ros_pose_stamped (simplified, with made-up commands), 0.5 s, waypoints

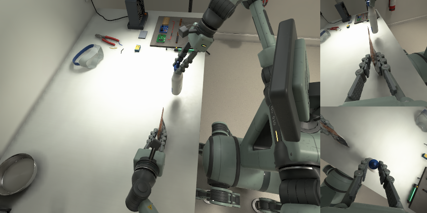R 458 -180 200, 46 18 -87, 36 -93 0, 29. L 494 75 115, -2 -87 -50, -100 2 0, 19. Camera 414 320 705, 14 -52 -84, -98 -18 -5
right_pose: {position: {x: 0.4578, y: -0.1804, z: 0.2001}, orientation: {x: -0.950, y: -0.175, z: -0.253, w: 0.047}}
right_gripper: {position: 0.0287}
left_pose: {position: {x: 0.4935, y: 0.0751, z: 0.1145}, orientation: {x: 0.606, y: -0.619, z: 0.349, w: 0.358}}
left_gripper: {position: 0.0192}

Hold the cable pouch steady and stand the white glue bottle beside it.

right_pose: {position: {x: 0.5643, y: -0.0228, z: 0.1984}, orientation: {x: -0.949, y: -0.175, z: -0.258, w: 0.049}}
right_gripper: {position: 0.0229}
left_pose: {position: {x: 0.4935, y: 0.0754, z: 0.1146}, orientation: {x: 0.606, y: -0.619, z: 0.349, w: 0.358}}
left_gripper: {position: 0.0169}
